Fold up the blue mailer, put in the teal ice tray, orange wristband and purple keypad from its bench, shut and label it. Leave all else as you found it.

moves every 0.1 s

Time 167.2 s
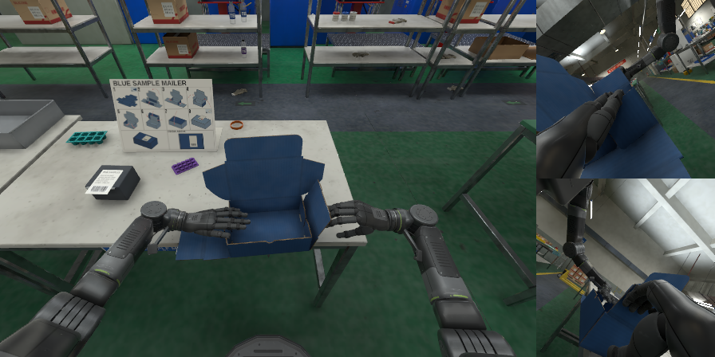C546 R548639333421561505439421503066t515506624i521588625m504587626r488590621l473592608e591624259 L468661337561579493421561495026t551394574i527356597m504350607r483356597l460379586e410618271 E500546

Rt500487500i500512500m500515500r500510500l500507497 Lt498504507
Ri500509500m500508500 Lt500505507l500503504
Ri500506499
R499500502 Lt500505507l500503504
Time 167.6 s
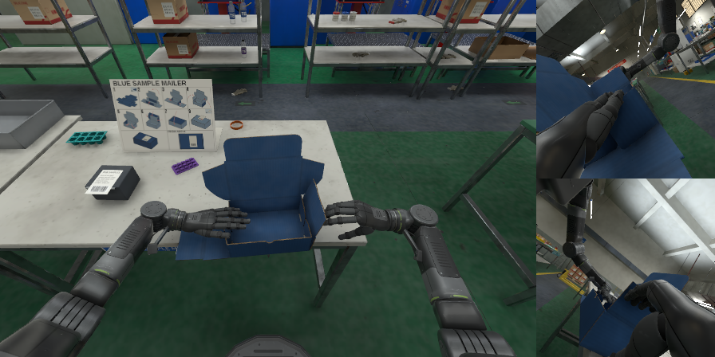C546 R548639333421561505439421503087t515496624i521599626m504598626r488597621l473596607e590624259 L467661337561579493421561495027t551395574i527356597m504350606r483356597l460378586e410618271 E500546

R499500503 Lt499504507l499502502
Lt498504507
Ri500501500 Lt497503507l499502502
Ri500500499
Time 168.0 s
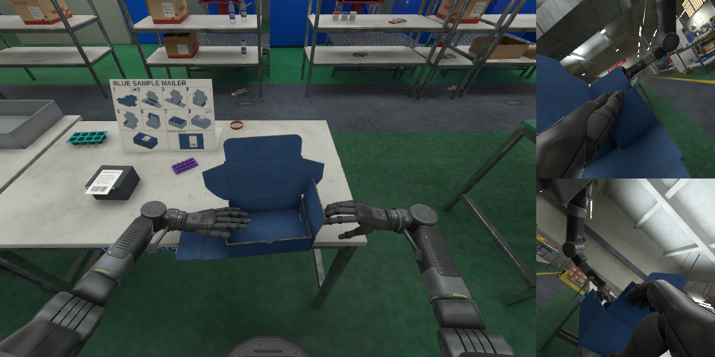C546 R548639333421561505439421503087t515496624i521600625m504598626r488598621l473596607e590624260 L467661337561579493421561494026t551395575i527356597m504350606r483356597l460378585e410618271 E500546

Lt498504506
R498501502i500500499 Lt500505506
R496501502500499500500 Lt501505506
R494501502500498500500i500499501
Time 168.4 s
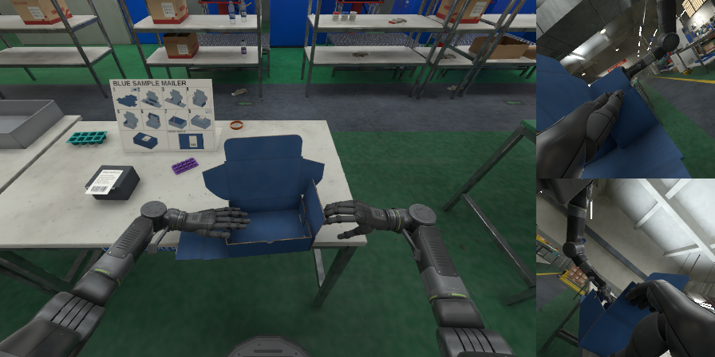C546 R547639333421561504439421503087t515496624i521599624m504598626r488598621l473596606e590624260 L467661337561579493421561494027t551395574i527356597m504350606r483356597l460377585e410618271 E500546

R493500502500498499500 Lt500504507
R492501502499498499500
R492501502499498500500 Lt498504507
R493501502500498500500
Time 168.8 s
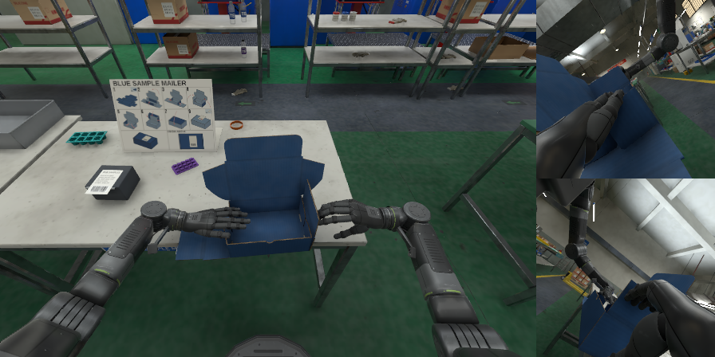C546 R544640334421561502439421501086t515496624i521598625m504598626r488598621l473596606e589624262 L467661337561579493421561494026t551395574i527356597m504350606r483356597l460377585e410618271 E500546

R493501502500498500500
R493501502500498500500i501499500 Lt498504507
R493501502500498499500t500501500
R493500501500498499500t500504501i500498501m500499500
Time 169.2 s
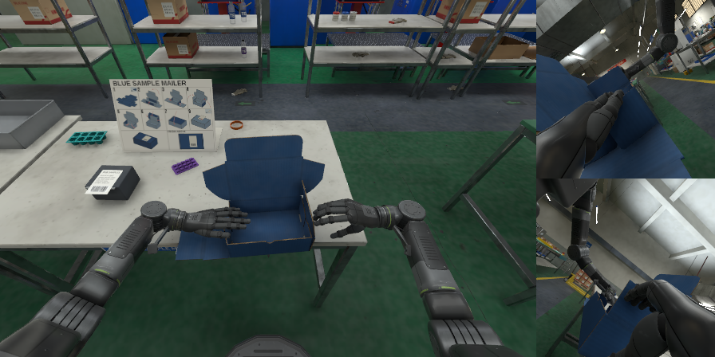C546 R542640334421561500439421499085t515497625i521597625m504598626r488598621l473596606e588624263 L467661337561579493421561494026t551395574i527356597m504350606r483356597l460377585e410618271 E500546

R493501501t500501500i500499500
R493501502500499500500t500499500i500501500
R493502502500499500500i500501499
R493502502500498500500
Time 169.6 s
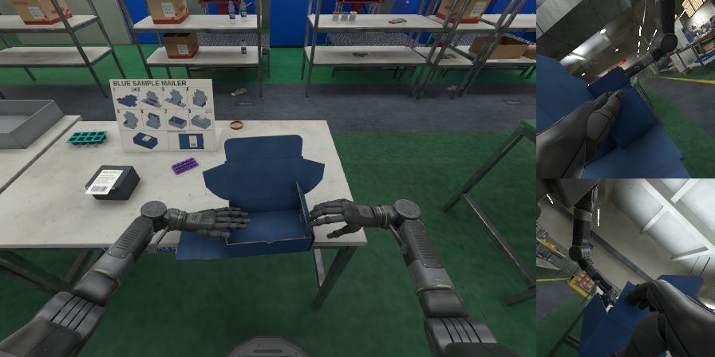C546 R540640334421561498439421498085t515496625i521597625m504597626r488598621l473596606e586624264 L467661337561579493421561494026t551395574i527356597m504350606r483356597l460377585e410618271 E500546

R493501502
R492501502499499499500i500501500m500501500
R492501502499499499500 Ll499503504
R492501502500498499500
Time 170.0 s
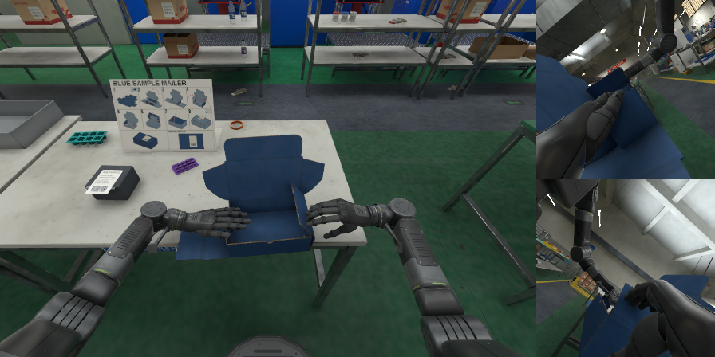C546 R537640334421561496439421497085t515496625i521598625m504595625r488598621l473596606e585624265 L467661337561579493421561494027t551395574i527356597m504350606r483356597l460376584e410618271 E500546

R493502502t500501500i500499500m500501500r500499500 Lm500501500
R493502502500499500500m500501500 Lm500497496
R493502501500499500500 Lm500496495l499505505
R493502501
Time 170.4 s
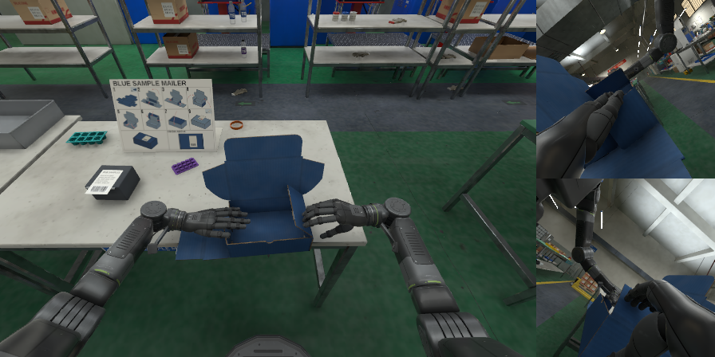C546 R535641334421561495439421495083t515497625i521596625m504595625r488597621l473596606e584624266 L467660337561579493421561495026t551395575i527356597m504350607r483356597l460377585e410618271 E500546

R492503501
R492503501499499499500
R492503501m499502500 Lt499503506
R493503502500499500500
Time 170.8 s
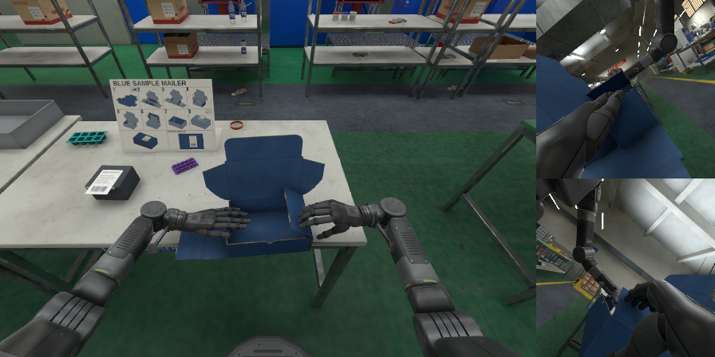C546 R533642334421561494439421495084t515497625i521596625m504596625r488597621l473596606e583625267 L467661337561579493421561494026t551395575i527356597m504350606r483356597l460378586e410618271 E500546

R493503502500499500500
R493502501
R495502501500499499500
Lt499504506l500502503
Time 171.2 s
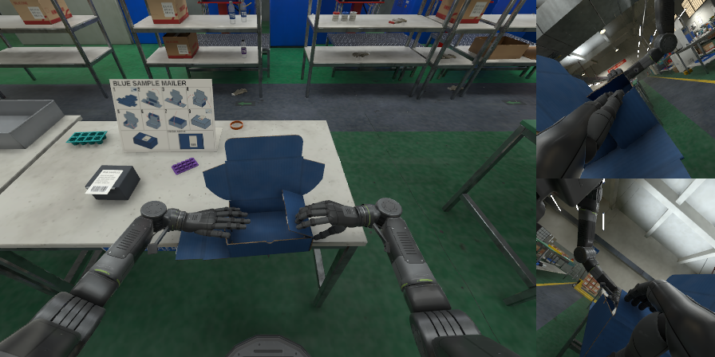C546 R530643333421561493439421494084t515497625i521597625m503598625r488597621l473596606e582625267 L468661337561579493421561495026t551395575i527356597m504350606r483356597l460378585e410618271 E500546

Rm501500501 Lt500504506
Lt501505506
Rm501499501
Ri500498500m501499500r500498500l500499501 Ll499505505
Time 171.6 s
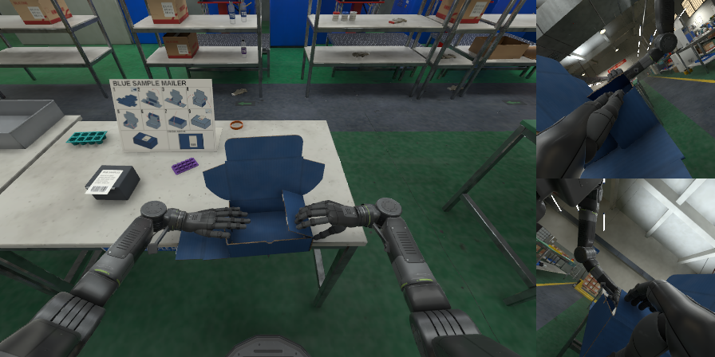C546 R530643333421561493439421494085t515497625i521597625m504598626r488597621l473596606e581625267 L468661337561579493421561495027t551395574i527356597m504350606r483356597l460376584e410618271 E500546

R495502501500500497500m501500500r500497500 Lt501504506
R491505500500501493500t500511501i500493501m500497500r500495500l500497501 Ll499504505
R490507499500501491500t501523501i500487501m500494500e505500495 Lt500504506
R492507499501501489500t502535498i500482501m500490500r500497500l500498501
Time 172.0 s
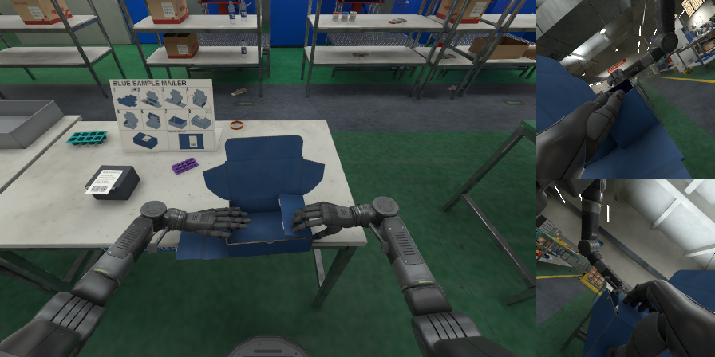C546 R528645333427568494432427494068t515508626i521590626m504593625r488592621l473593607e582625266 L468661337561579493421561495027t551395575i527356597m504350606r483356597l460375583e410618271 E500546

R495507500501500489500t501520499i500489501m500494500l500498501 Lt499504506l499506506
R494506501501500489500t501513499i500489500m500496500r500495500l500495502 Lt499503505l499507507
R494505502501500489500t499503499i500494499m500500499 Lt498503505l499505506
R494505501501500489500t499495499i500498499m500502500 Lt499503505l499503503
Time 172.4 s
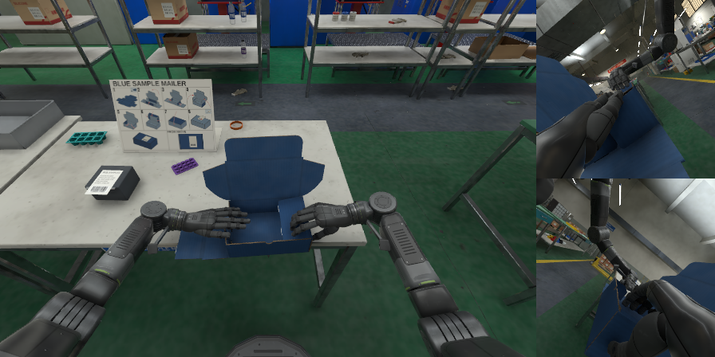C546 R527647333438578496422438493057t516514625i521585626m504588625r488587621l473589609e585624266 L467661337561579493421561495027t550395574i527356597m504350606r483356597l460377585e409618271 E500546

R495506501500500489500t498494500i500501500m500503500
R497507501500500489500 Ll500507507
R499506502501500489500t500499500 Ll500508508
R500505502501500489500 Lt499502504l500505505
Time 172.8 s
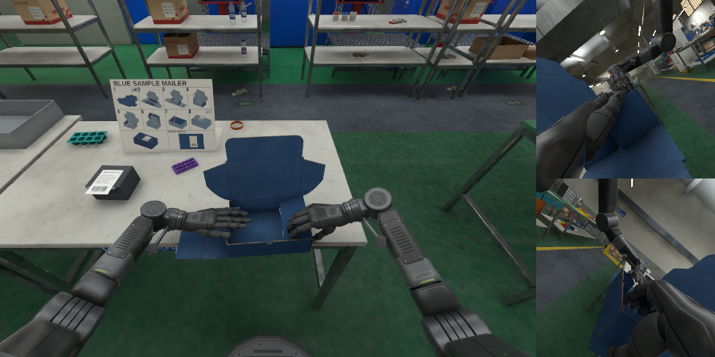C546 R527649333452588497412452493065t515509625i521588626m504591625r488587621l473588609e587623266 L468660338561579495421561496027t550396575i527356597m504350606r483356597l460377586e410619271 E500546

R500505502500500489500t501503500i500496500m500498500r500498500l500498500 Ll500504504
R500505502500500489500t500503500i500495500m500497500r500497500l500497500 Ll500504503
R500504502501500490500m500497500r500497500 Lt499501503l500504503
R501504502501500490500t500503499i500495500m500497500r500497500l500498499 Ll500504503
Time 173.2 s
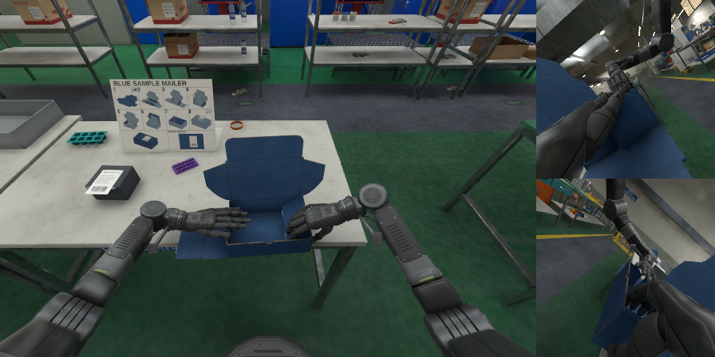C546 R528650333465594498407465492060t515512625i521586625m504588625r488584621l473585610e588622268 L468660338561579495421561496027t551395575i527356597m504350606r483356597l460377585e410619271 E500546

R501504502501500490500t500503499i500495500m500497500r500497500l500498500 Lm500501500l500504503
R501504502501500490500t500504499i500494500m500496500r500496500l500497500 Lt498501503m500497496l500504503
R501504502500500490500t500504500i500493500m500496500r500495500l500496500 Lt499502503m500496495l500504503
R500504501500500489500t500504500i500493500m500496500r500495500l500495500 Lt500502503l500504503
